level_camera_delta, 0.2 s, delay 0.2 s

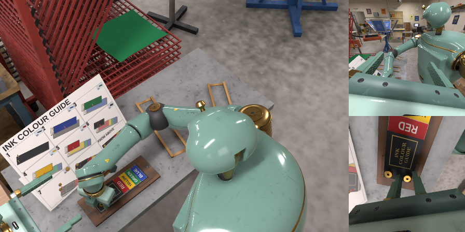R -245 1159 487, 1 100 0, 93 0 -37, 27. L -255 763 334, 74 7 67, 64 23 -73, 110. Base. Camera 1201, 0 80 60, 100 0 0

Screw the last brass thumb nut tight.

R500499500499403500500 L500500500 B500500500
